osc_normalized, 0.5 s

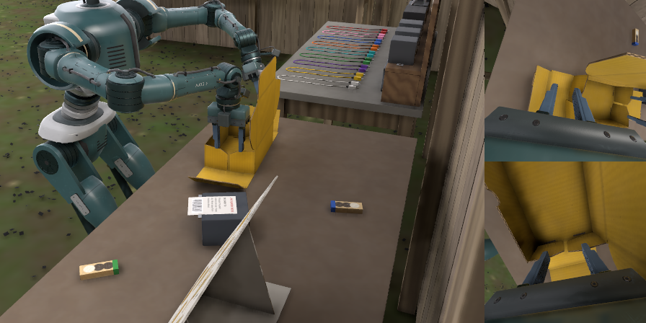R 497 -108 85, 1 0 -100, 100 0 1, 62. L 512 196 117, 43 -31 -85, 0 -94 34, 30. Base. Camera 950 -1371 747, -27 84 -47, 95 32 1

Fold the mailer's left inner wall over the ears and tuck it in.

[0.000, 0.000, 0.000, 0.000, 0.000, 0.000, -0.13, 0.001, 0.444, -0.168, -0.440, -0.005, -0.003, 0.46, 0.000, 0.000, 0.000]
